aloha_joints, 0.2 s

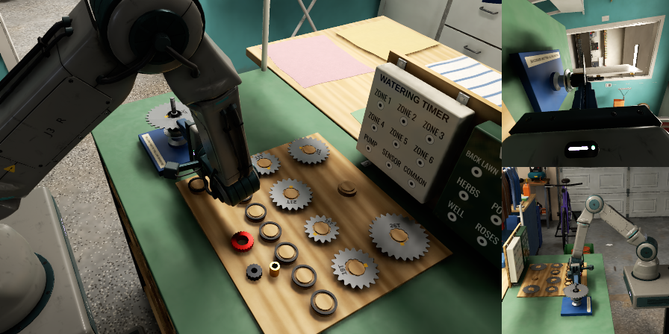R joints 16 44 14 124 79 78 -75, 458 189 963, -2 100 -9, 2 9 100, 1. Torso joints 516. Base. Camera 230 -464 1461, 39 63 -67, 86 -51 1
[0.286, 0.775, 0.236, 2.159, 1.379, 1.355, -1.302, 0.01, 0.516, 0.000, 0.000, 0.000]

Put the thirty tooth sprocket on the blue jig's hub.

[0.287, 0.793, 0.236, 2.154, 1.379, 1.357, -1.314, 0.00, 0.516, 0.000, 0.000, 0.000]
